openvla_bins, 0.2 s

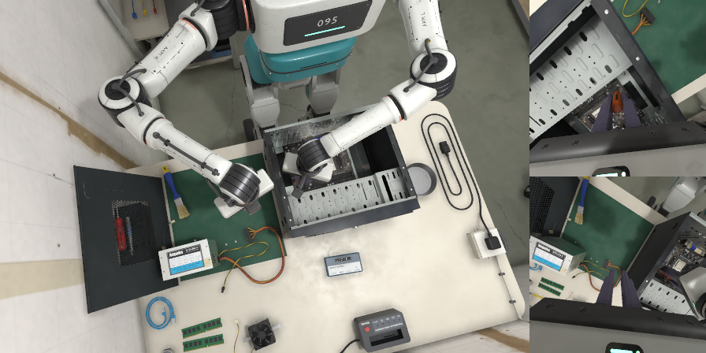R -43 72 825, 1 23 97, 83 -55 12, 16. L 116 9 968, 1 22 97, -97 -25 7, 20. Base. Camera 1802, -1 -22 -97

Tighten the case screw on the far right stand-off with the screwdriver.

128 128 128 128 128 128 31 128 128 128 127 108 40 0 128 128 128
